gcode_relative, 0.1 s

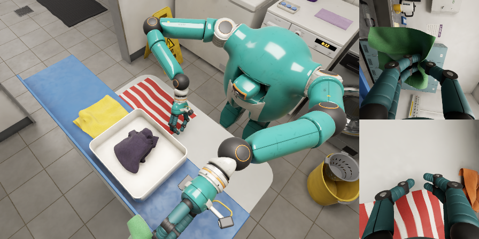R 438 -132 885, 38 35 -86, 93 -14 35, 18, tips 0 -18 145, 12 17 146, -12 17 147. L 842 189 1343, 99 1 -11, 11 0 99, 0, tips 0 9 145, 12 -4 146, -12 -4 147. Base. Camera 846 239 1809, -41 -37 -83, -70 72 2

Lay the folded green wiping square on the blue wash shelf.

T2 G91 G1 X-0.1 Y0.0 Z-11.6 A0.2 B1.3 C0.0 S0.1
